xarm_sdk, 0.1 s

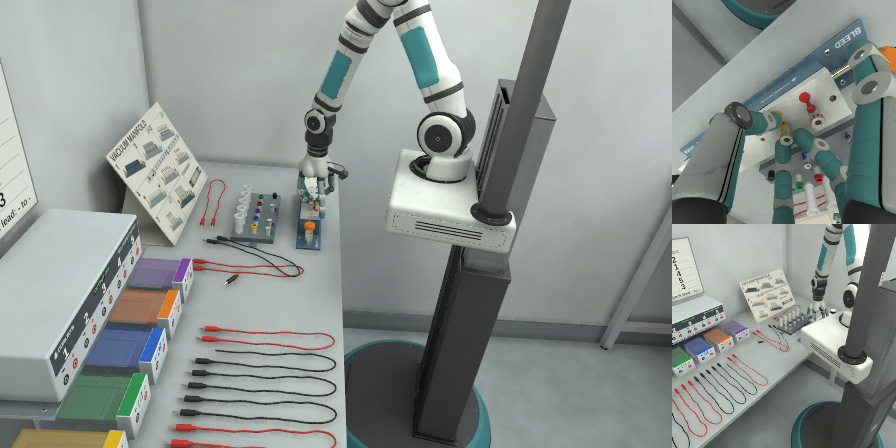R 400 -112 97, 2 -1 -100, 98 20 2, 18, tips 0 -17 145, 90 -29 145, 11 13 145, -11 13 145, -90 -29 144. Base. Camera 143 1178 843, 12 -84 -53, -98 -19 9
arm.set_servo_cartesian([399.6, -112.1, 97.4, 179.1, 1.1, 101.8])
arm.set_gripper_position(99)
arm.move_thumb(0.0, -17.2, 145.0)
arm.move_index(89.6, -29.0, 144.7)
arm.move_middle(10.9, 13.3, 144.7)
arm.move_ring(-11.0, 13.4, 144.9)
arm.move_little(-90.0, -29.1, 144.4)
base.move(0.0, 0.0, 0.0)

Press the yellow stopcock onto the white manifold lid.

arm.set_servo_cartesian([401.8, -108.9, 114.6, 179.1, 1.1, 101.8])
arm.set_gripper_position(103)
arm.move_thumb(0.0, -16.7, 144.6)
arm.move_index(91.0, -29.8, 144.0)
arm.move_middle(10.5, 12.9, 144.2)
arm.move_ring(-11.0, 13.3, 144.8)
arm.move_little(-91.4, -29.8, 143.7)
base.move(-0.2, 0.2, 0.0)
